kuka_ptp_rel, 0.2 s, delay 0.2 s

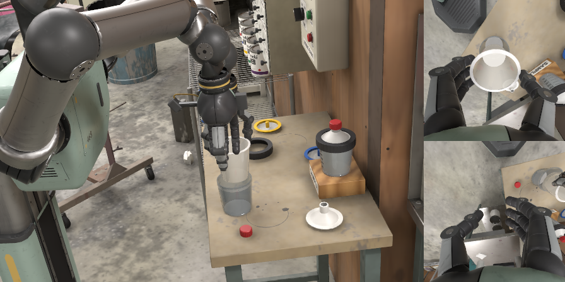R joints 144 31 -118 117 -72 42 81, 442 -146 299, 0 0 -100, -1 100 0, 40, tips 0 -30 144, 23 28 146, 0 28 146, -23 28 146. L joints 127 23 -112 119 -69 26 50, 434 79 193, 0 2 -100, 70 71 1, 83, tips 0 54 145, 23 -41 147, 0 -46 146, -23 -41 146. Torso joints 723. Base. Camera 577 -1122 868, -14 87 -48, 99 9 -12

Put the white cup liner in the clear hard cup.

R: GRIP(40.2)
L: PTP_REL {A1 -2.44, A2 -0.41, A3 -1.04, A4 0.27, A5 0.88, A6 -3.03, A7 0.43}
L: GRIP(66.9)
